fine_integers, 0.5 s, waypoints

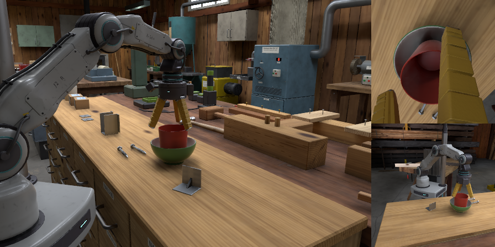R 271 484 118, 0 0 -100, 0 -100 0, 101. Camera 541 -433 366, -23 94 -24, 97 24 0
27142,48385,11796,-31414,0,-24,10080

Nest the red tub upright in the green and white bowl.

26238,46218,18897,-31428,-1,-13,10080
